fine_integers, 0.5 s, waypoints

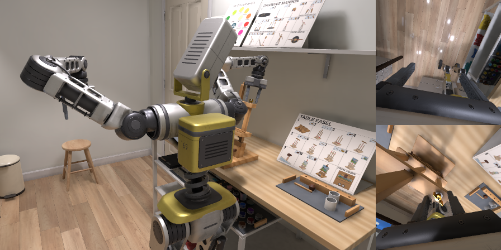R 248 -526 347, -1 21 -98, -65 -75 -16, 44. L 382 315 329, 0 0 -100, 0 -100 0, 110. Base. Camera -727 494 612, 81 -51 -29, -53 -85 3
24819,-52613,34668,-27616,10089,1203,4391,38181,31456,32937,31415,20,17,11000,0,0,0

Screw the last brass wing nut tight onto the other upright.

24822,-52629,34665,-29074,3851,394,4392,38176,31462,32930,31415,19,15,11000,-3,1,0
